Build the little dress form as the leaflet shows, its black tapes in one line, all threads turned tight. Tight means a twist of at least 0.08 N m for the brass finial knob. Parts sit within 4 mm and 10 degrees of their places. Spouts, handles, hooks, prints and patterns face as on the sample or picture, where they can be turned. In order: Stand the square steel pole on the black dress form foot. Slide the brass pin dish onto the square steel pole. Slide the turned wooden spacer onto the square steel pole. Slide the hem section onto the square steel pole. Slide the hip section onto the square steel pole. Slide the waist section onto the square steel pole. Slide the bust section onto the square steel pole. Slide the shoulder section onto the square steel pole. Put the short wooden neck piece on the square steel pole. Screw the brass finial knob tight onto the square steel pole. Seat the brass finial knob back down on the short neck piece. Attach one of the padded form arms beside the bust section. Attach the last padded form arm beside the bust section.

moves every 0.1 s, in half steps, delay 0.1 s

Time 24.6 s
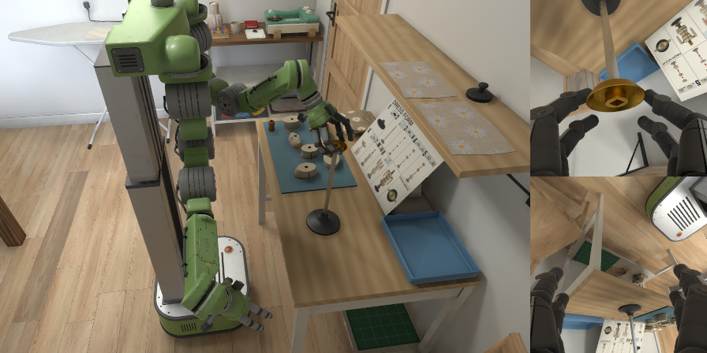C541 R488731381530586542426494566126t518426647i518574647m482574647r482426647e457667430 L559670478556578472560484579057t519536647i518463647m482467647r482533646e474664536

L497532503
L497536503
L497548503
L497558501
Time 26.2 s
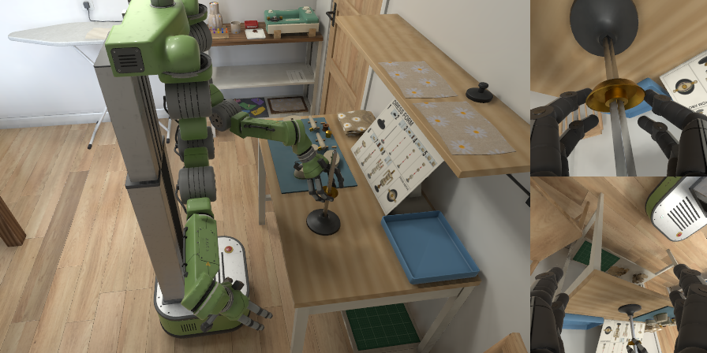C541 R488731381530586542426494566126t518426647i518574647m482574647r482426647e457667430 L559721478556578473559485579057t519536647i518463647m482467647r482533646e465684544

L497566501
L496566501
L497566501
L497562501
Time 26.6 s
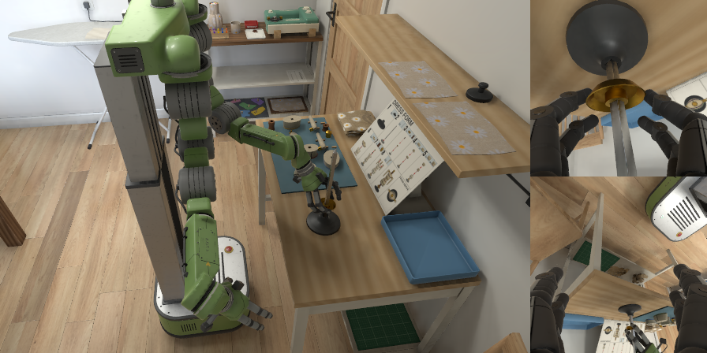C541 R488731381530586542426494566126t518426647i518574647m482574647r482426647e457667430 L559736478556578473559485579057t519536647i518463647m482467647r482533646e464688544

L497550503
L497536503
L497518501
L497504501
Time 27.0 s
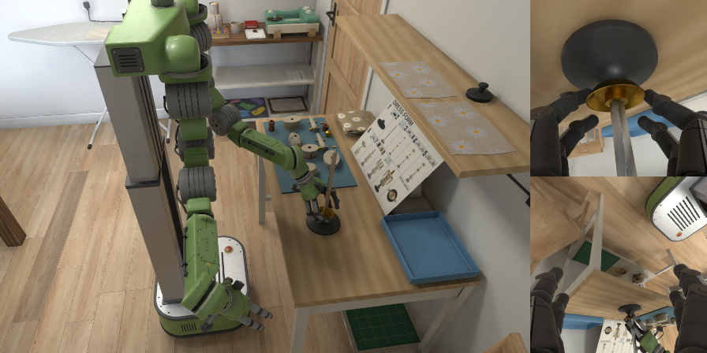C541 R488731381530586542426494566126t518426647i518574647m482574647r482426647e457667430 L559746478556578473559485579057t519536647i518463647m482467647r482533646e464690544

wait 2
Lt500498500i500502500
Lt500499500i500501500
Lt500501500i500499500
Lt500502500i500499500m500498500r500502500
Lt500503500i500498500m500497500r500503500
Lt500503500i500497500m500496500r500504500
Lt500506500i500493500m500492500r500508500
Lt500510500i500489500m500488500r500512500
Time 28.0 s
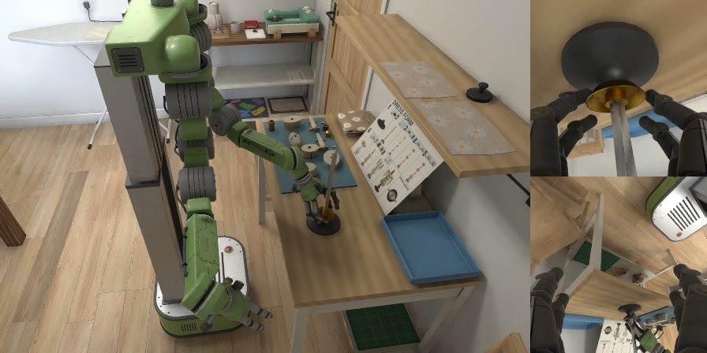C541 R488731381530586542426494566126t518426647i518574647m482574647r482426647e457667430 L559746478556578473559485579061t519539647i518461646m482465647r482535646e464690544

Li500492500m500489500r500511500
Li500496500
hold
hold
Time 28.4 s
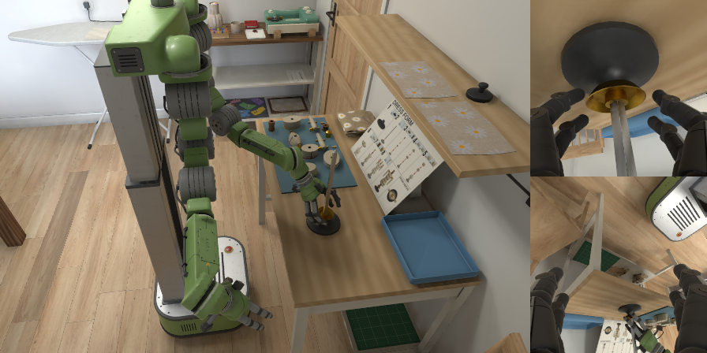C541 R488731381530586542426494566126t518426647i518574647m482574647r482426647e457667430 L559746478556578473559485579080t519548647i518452647m482453647r482547646e464690544

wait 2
L495496503
L480484510
L462472520t500497499i500503500m500503500r500497500
L445462529t500491499i500508500m500508500r500491500
L437456535500498500500t500488500i500512500m500512500r500488500
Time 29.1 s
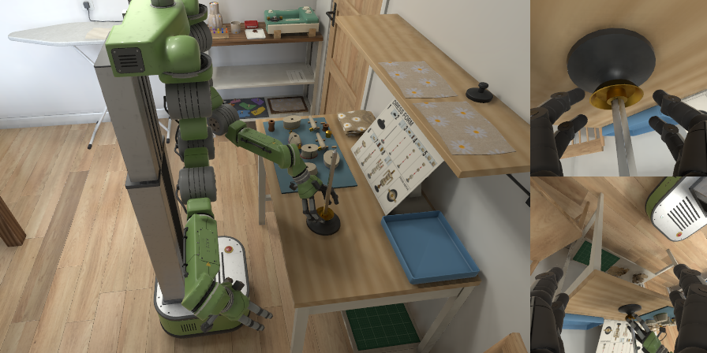C541 R488731381530586542425494566126t518426647i518574647m482574647r482426647e457667430 L555743480556578473559485579079t519548647i518452647m482452647r482547646e460691547

L440460550499488502500t500489500i500512500m500512500r500488500
L452470567498472506500t500489500i500512500m500512500r500489500
L468482588494452511500t500493499i500511499m500511499r500489499
L481492607492436512500t500499500i500501500m500501500r500499500
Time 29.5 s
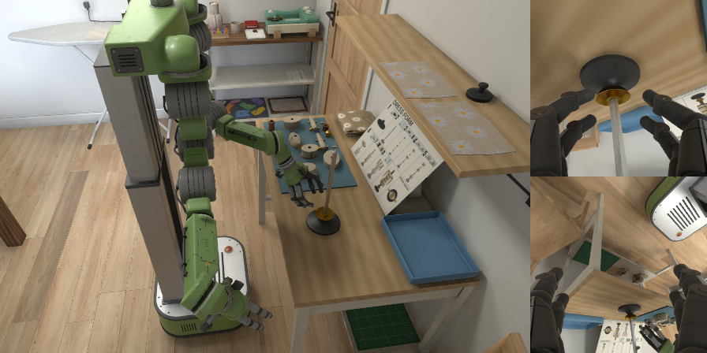C541 R488731381530586542425494566126t518426647i518574647m482574647r482426647e457667430 L544735490558579477552486584053t519534647i518465647m482465647r482534646e450692555

L488498620492426512500t500498500i500503500m500503500r500497500
L486498624493422510500t500487498i500517496m500517496r500484496
L486498625495420509500t500498500i500501500m500501500r500499500
L484498625496420507500r500503501
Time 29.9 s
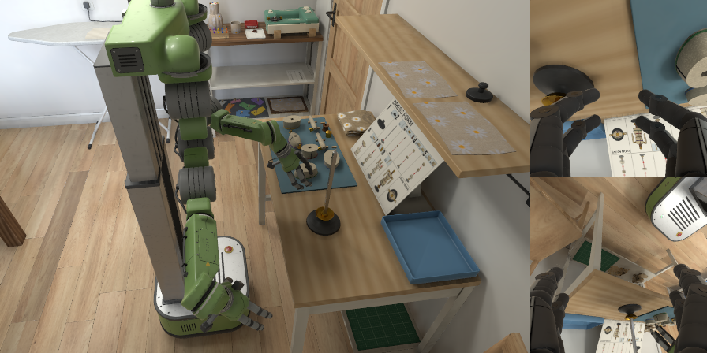C541 R488731381530586542425494566126t518426647i518574647m482574647r482426647e457667430 L540734514556583501507495600039t519528646i518472646m482473646r482527646e444691561

L482498624498420506500
L482498624501420504500
L482498624503420503500
L479500626503418503500
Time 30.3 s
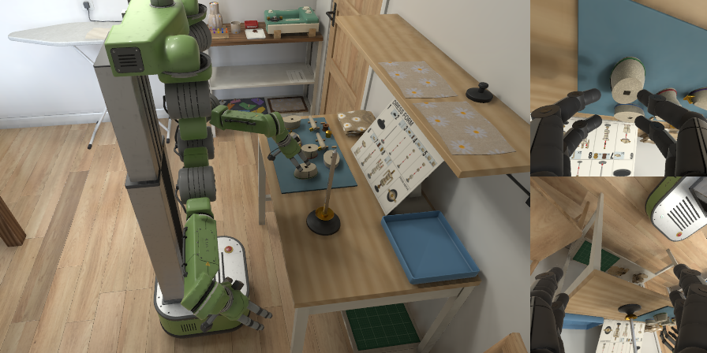C541 R488731381530586542425494566126t518426647i518574647m482574647r482426647e457667430 L537734540544585527453497588042t519529646i518471646m482471646r482529647e443689563

L477500625504418501500
L478500623506420502500
L477500625506420502500
L476500624506420500500
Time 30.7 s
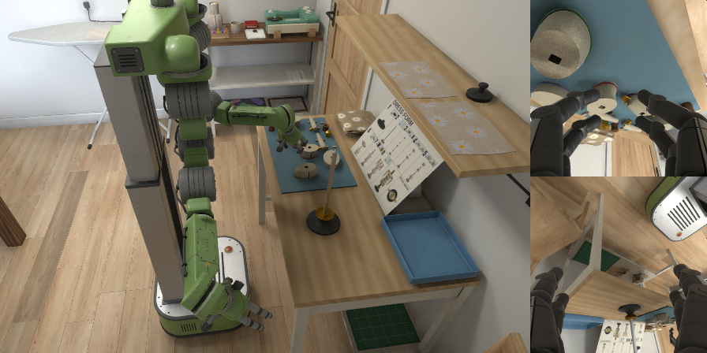C541 R488731381530586542426494566126t518426647i518574647m482574647r482426647e457667430 L532734566521585548413494548043t519529646i518470646m482471646r482530647e447686563

L474500624507420498500
L471500625509420499500
L467500626509420499500
L465500623508422496500
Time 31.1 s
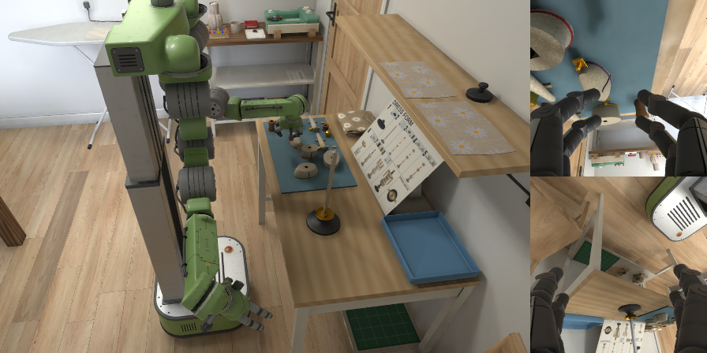C541 R488731381530586542426494566126t518426647i518574647m482574647r482426647e457667430 L526734592491583555400494493043t519529646i518470646m482471646r482530647e455683565

L467498613508428496500
L467498599508436496500
L474498578506450495500
L481498555503466497500
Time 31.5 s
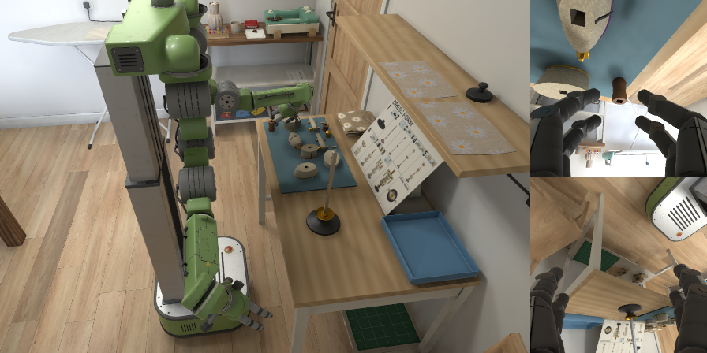C541 R488731381530586542426494566126t518426647i518574647m482574647r482426647e457667430 L519734615466581547417497444043t519529646i518470646m482471646r482530647e464680572

L487498529501482498500e510500514
hold
L497500501
hold
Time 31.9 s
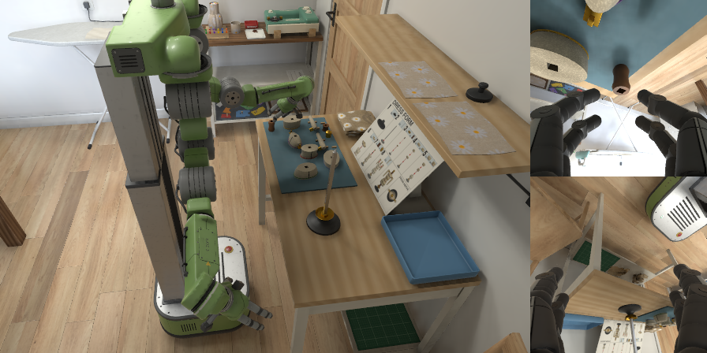C541 R488731381530586542426494566126t518426647i518574647m482574647r482426647e457667430 L516733622459581542427499431043t519529646i518470646m482471646r482530647e467679575

hold
hold
L499500502
L499502502
hold
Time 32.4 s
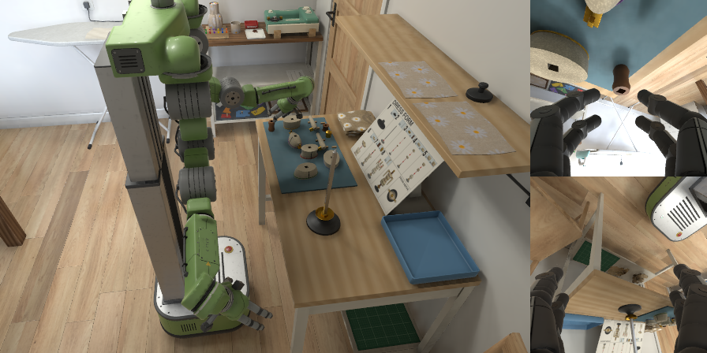C541 R488731381530586542426494566126t518426647i518574647m482574647r482426647e457667430 L516733622460581542427499432043t519529646i518470646m482471646r482530647e467679575

hold
hold
L484516510
L469534518503500499500
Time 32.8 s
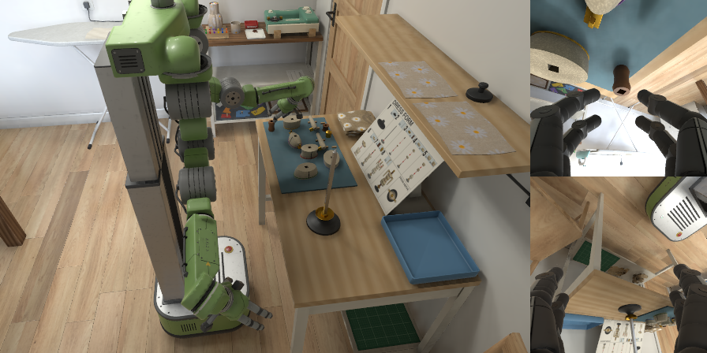C541 R488731381530586542426494566126t518426647i518574647m482574647r482426647e457667430 L516734622460581542427499432043t519529646i518470646m482471646r482530647e467679575

L462550526
L467552532
L473546527
L481534519
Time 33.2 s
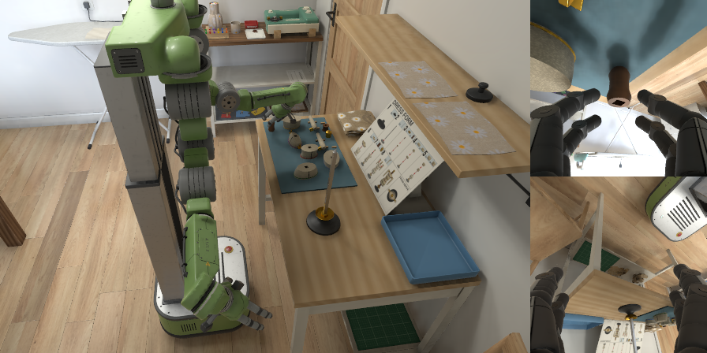C541 R488731381530586542426494566126t518426647i518574647m482574647r482426647e457667430 L510744627460581543427500431043t519529646i518470646m482471646r482530647e463684576

L490518512
hold
hold
Lt500498500i500502500m500502500r500497500
Lt500492500i500508500m500508500r500491500
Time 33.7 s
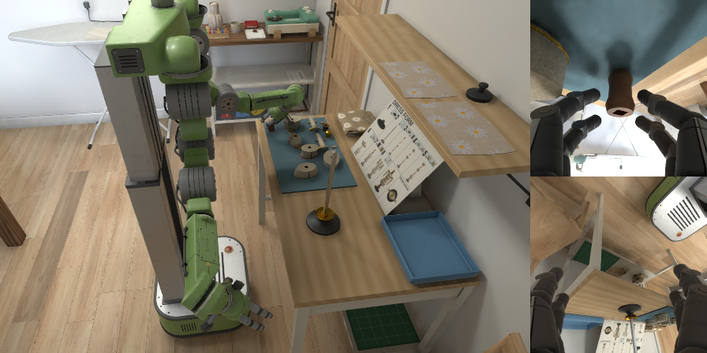C541 R488731381530586542426494566126t518426647i518574647m482574647r482426647e457667430 L508747629460581543427500432043t519529646i518470646m482471646r482530647e462686576

Lt500489500i500512500m500512500r500488500
L497500501t500489500i500511500m500512500r500488500
Li500505500
Lt500498499i500505498m500501499r500498498
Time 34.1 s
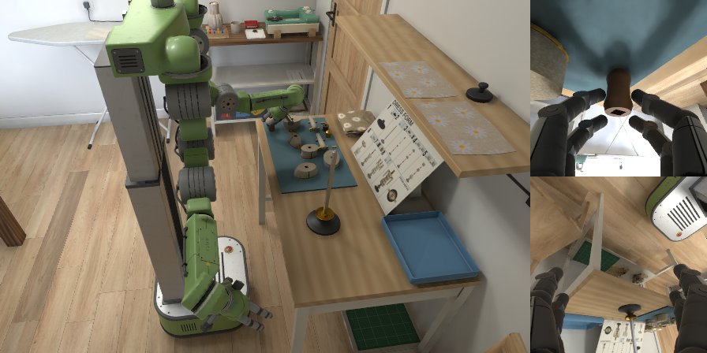C541 R488731381530586542426494566126t518426647i518574647m482574647r482426647e457667430 L508747629460581543427500432028t519522647i518477647m482480647r482520647e462686576

hold
hold
L497498501
L497490501
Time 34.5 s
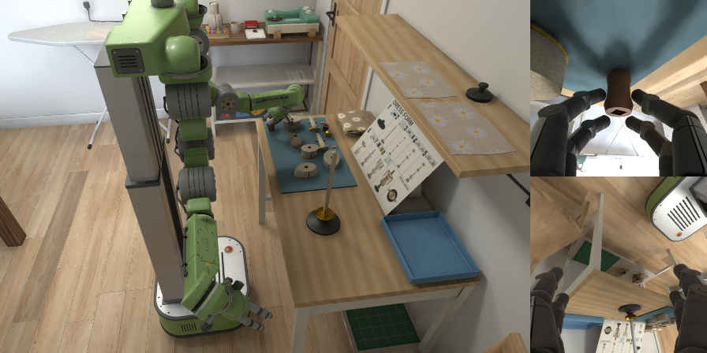C541 R488731381530586542426494566126t518426647i518574647m482574647r482426647e457667430 L508747629460581543427500432029t519522647i518477646m482482646r482517645e461686576

L497476501
L497460501
L497446501
L497442501
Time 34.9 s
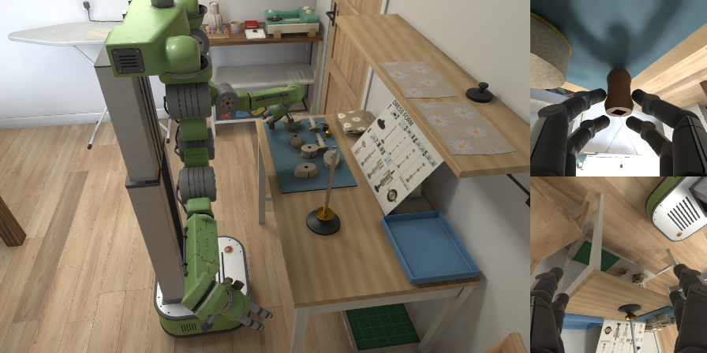C541 R488731381530586542426494566126t518426647i518574647m482574647r482426647e457667430 L508743629460581543427501432029t519523647i518477646m482481646r482517645e461684576

L499444502
L497464501
hold
hold
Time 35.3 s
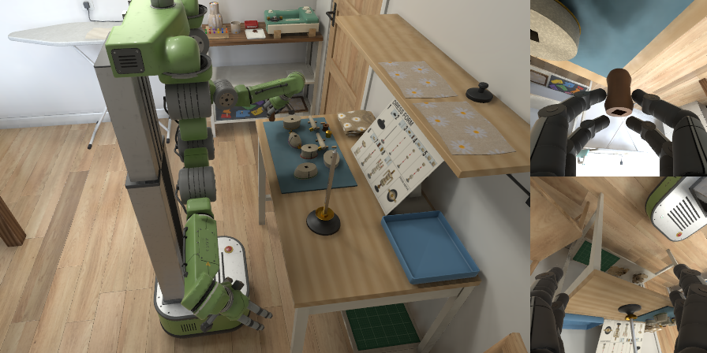C541 R488731381530586542426494566126t518426647i518574647m482574647r482426647e457667430 L508732629460581543427501432029t519523647i518477646m482481646r482517645e460681576

Li500503499
L501498498500502500500
L512492483502508501500
L525482462502516501500t500495498i500505499m500502499r500498500
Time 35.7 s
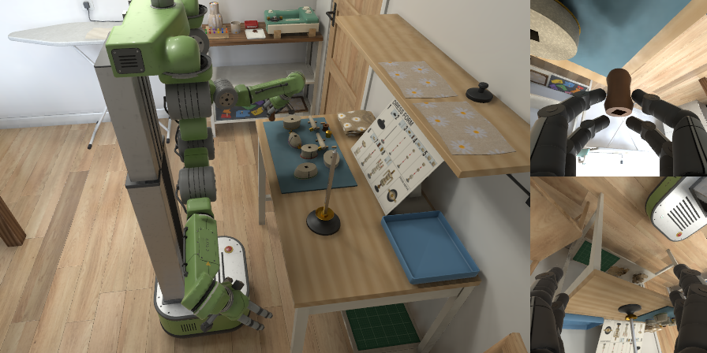C541 R488731381530586542426494566126t518426647i518574647m482574647r482426647e457667430 L508732629460581544426500433029t519522647i518477646m482481646r482517645e461681575

L541470435503526503500
L552462414505532504500
Re500498500 L558456401506538502500e506492468
L560452397504540499500e506492466
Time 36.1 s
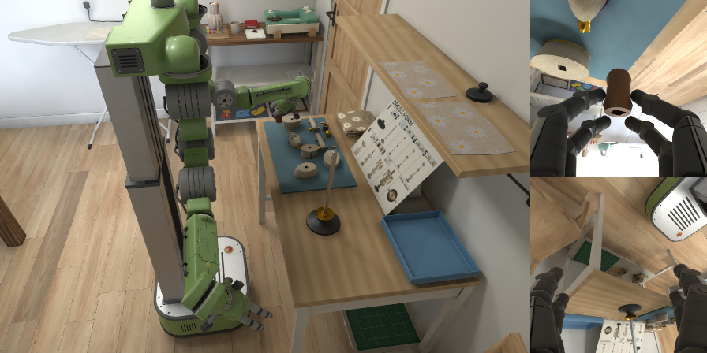C541 R488731381530586542426494566126t518426647i518574647m482574647r482426647e457667430 L518725614469578554414501448028t519521646i518477647m482483645r482516645e461679571

L558450395505540497500e510488468
L558448395505540497500e515482467
L554448395505540497500e517484466
L552446395503538497500e518484464
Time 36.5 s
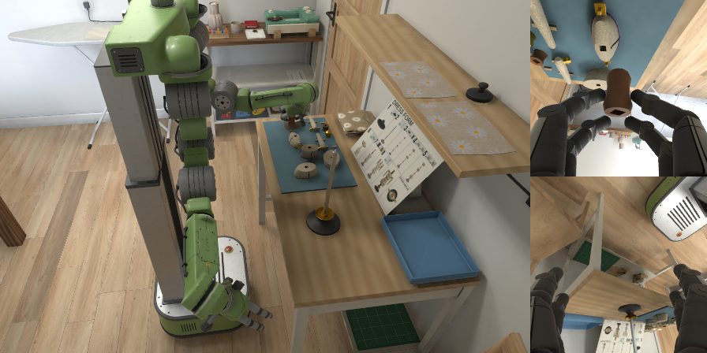C541 R488731381530586542425494566126t518426647i518574647m482574647r482426647e457666430 L531715592487576564403504476028t519521646i518477647m482483645r482516645e463676564

L548444394503538497500e520484462
L546444393503538499500
L542442392503538499500e520470458
L538440392501536498500
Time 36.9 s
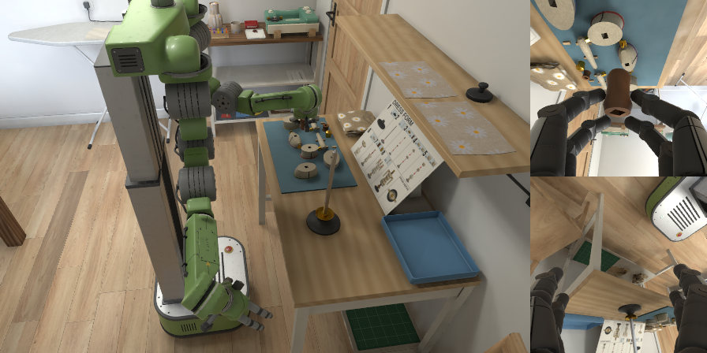C541 R488731381530586542426494566126t518426647i518574647m482574647r482426647e457666430 L542703569507574567400505504028t519521646i518477647m482483645r482516645e467673556

L534438393498534499500
L530438392498534499500
L528434391500534500500
L525432393499534502500
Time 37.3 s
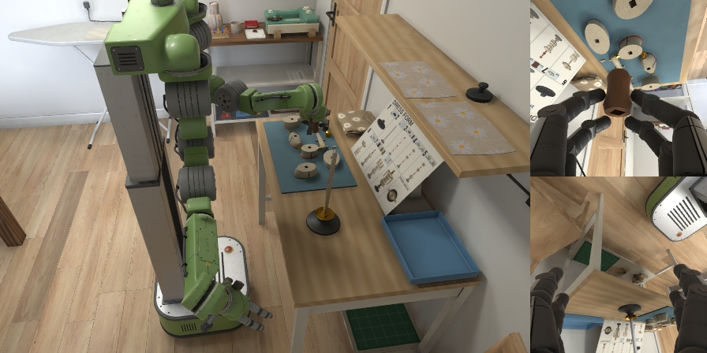C541 R488731381530586542426494566126t518426647i518574647m482574647r482426647e457666430 L550690545524574563404506529028t519521646i518477647m482483645r482516645e472666546

L522430391499534504500
L517432392499532504500
L515430392499532504500
L513430391498532506500
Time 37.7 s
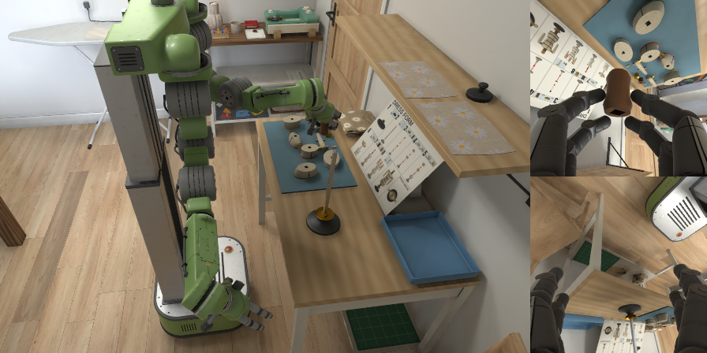C541 R488731381530586542426494566126t518426647i518574647m482574647r482426647e457666430 L555676521535575556414503550028t519521646i518477647m482483645r482516645e477656534

L509434390498532508500
L506438389498532508500
L504446388496530507500
L502458394494528506500
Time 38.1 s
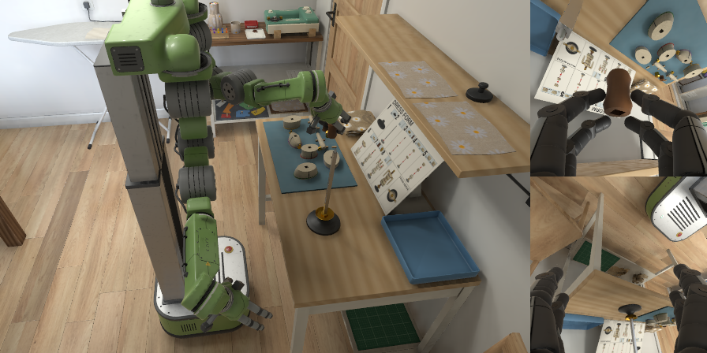C541 R488731381530586542426494566126t518426647i518574647m482574647r482426647e457666430 L558662497543577547427499569028t519521646i518477647m482483645r482516645e481643522

L499484418494522506500
L498508447494514505500
L497514476497508501500
Lt500497499i500506498
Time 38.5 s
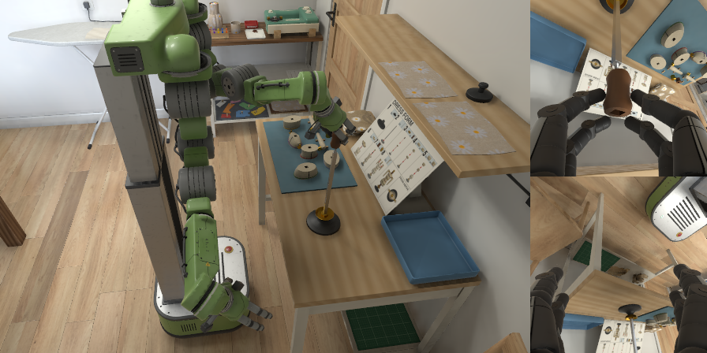C541 R488731381530586542426494566126t518426647i518574647m482574647r482426647e457666431 L558660481545580539437498578028t519521646i518477647m482483645r482516645e482635513

hold
hold
hold
hold
hold
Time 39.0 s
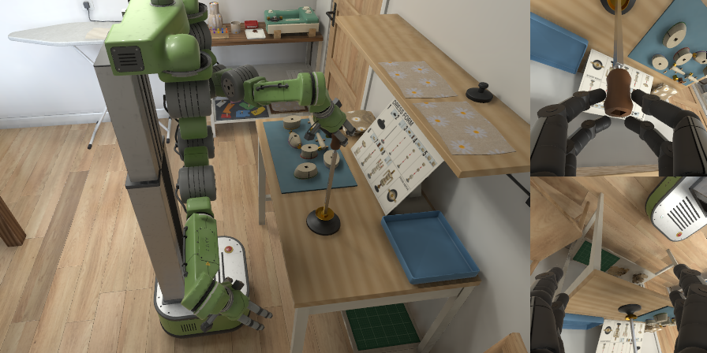C541 R488731381530586542426494566126t518426647i518574647m482574647r482426647e457666431 L558661481546580538438498578028t519522646i518477646m482483645r482516645e482636513

hold
hold
L498502508496500499500
L501510509494502498500
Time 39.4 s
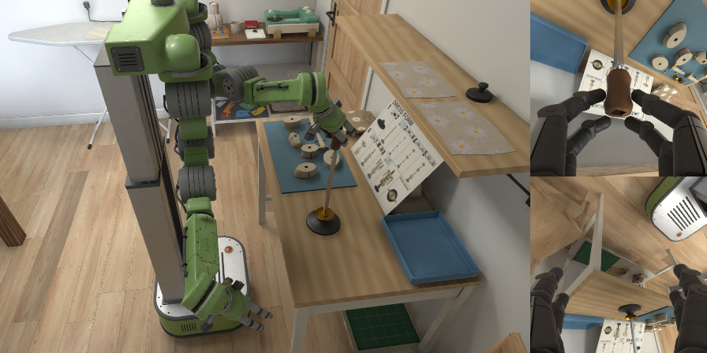C541 R488731381530586542426494566126t518426647i518574647m482574647r482426647e457666431 L558661481546580538438498578028t519522646i518477646m482483645r482516645e482636513

L500520508
L499526504
L497530501
L497532501
